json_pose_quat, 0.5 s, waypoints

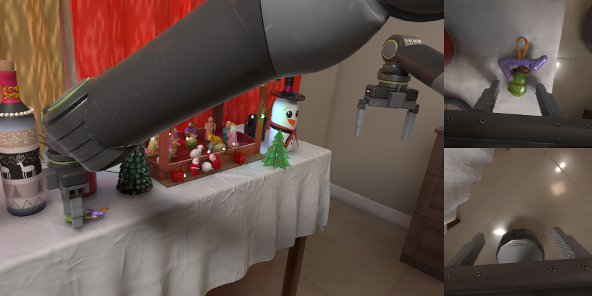R 656 -30 952, 0 0 -100, 0 -100 0, 110. L 423 682 780, 0 -1 -100, -75 -66 1, 58. Camera -167 355 1170, 94 3 -33, 5 -100 7
{"right": {"position": [0.656, -0.030, 0.952], "rotation": [0.001, 1.000, 0.000, -0.001], "gripper": 0.110}, "left": {"position": [0.423, 0.682, 0.780], "rotation": [0.003, 0.911, -0.413, -0.001], "gripper": 0.058}}

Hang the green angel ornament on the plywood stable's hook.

{"right": {"rotation": [0.000, 1.000, 0.000, -0.001]}, "left": {"position": [0.423, 0.683, 0.777], "rotation": [0.000, 0.911, -0.413, 0.001], "gripper": 0.018}}
